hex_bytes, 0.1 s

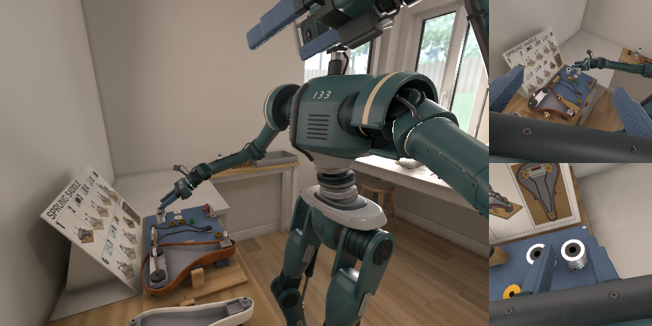R -347 418 877, -79 54 -29, -34 0 94, 40. L 59 -69 357, -67 32 67, 71 3 70, 110. Base. Camera 480, -1 28 96, 100 2 0

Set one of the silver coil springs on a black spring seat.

7BF800864800800800A35800800800800800800000800800800
